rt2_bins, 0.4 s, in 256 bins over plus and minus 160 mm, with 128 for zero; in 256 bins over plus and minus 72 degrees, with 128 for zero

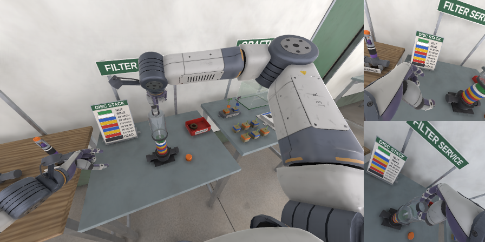R 558 -65 350, 3 0 -100, 99 -14 3, 24, tips 15 28 124, 24 66 125, 6 66 125, -10 43 56, -22 42 51. L 515 192 193, 26 -72 -64, -94 -33 -1, 49, tips 15 -3 124, 15 -90 126, 6 -43 74, -10 -40 66, -21 -39 60. Base. Camera 129 -29 649, 71 -26 -65, -34 -94 0

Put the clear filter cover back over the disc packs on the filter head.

0 128 128 71 128 128 128 231 128 128 128 128 128 128 128 128 128 128 128 128 128 128 128 128 128 128 128 128 128 126 128 128 128 128 128 128 128 128 128 128 128 128 128 128 128 128 128 128
